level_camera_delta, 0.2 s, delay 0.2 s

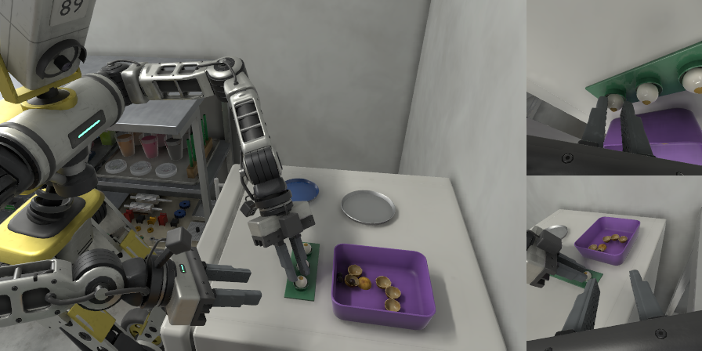R -38 479 411, 86 43 29, 35 -7 -93, 38. L 48 584 533, 29 84 -46, 84 0 54, 17. Base. Camera 1467, -2 56 83, 100 3 0

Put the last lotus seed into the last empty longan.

R500500500 L500487501500500500513
